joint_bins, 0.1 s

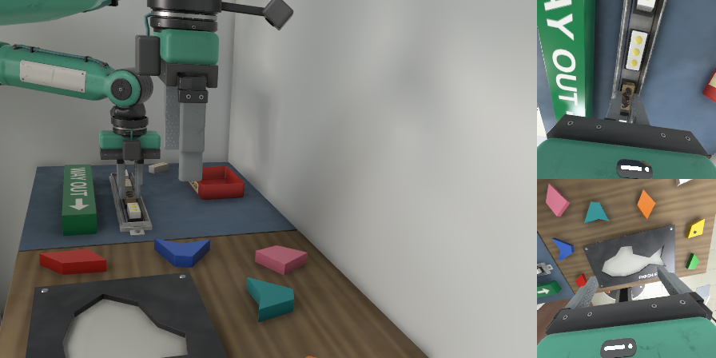R joints 54 35 -67 109 -117 99 -114, 521 -137 242, 0 0 -100, 0 -100 0, 110. L joints 12 40 -30 94 41 -85 118, 494 353 34, -1 0 -100, 100 4 -1, 19. Torso joints 832. Base. Camera 444 -649 374, 31 91 -29, 95 -30 7

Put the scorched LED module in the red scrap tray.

128 128 128 128 128 128 128 255 128 130 130 134 130 123 130 0 128 128 128 128
